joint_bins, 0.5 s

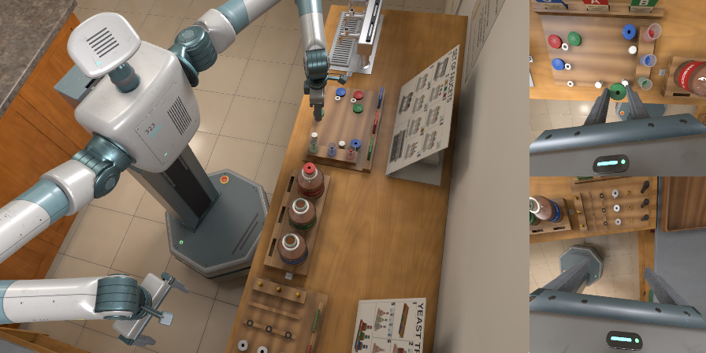R joints -10 123 12 123 118 -73 36, 427 -430 383, 0 0 -100, 0 -100 0, 128. L joints 97 78 -112 133 -100 78 -98, 401 402 165, 0 1 -100, 43 -90 0, 39. Torso joints 743. Base. Camera 819 -334 1345, -34 31 -89, 84 52 -14

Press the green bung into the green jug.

128 128 128 128 128 128 128 255 139 67 144 125 154 134 169 57 128 128 128 128
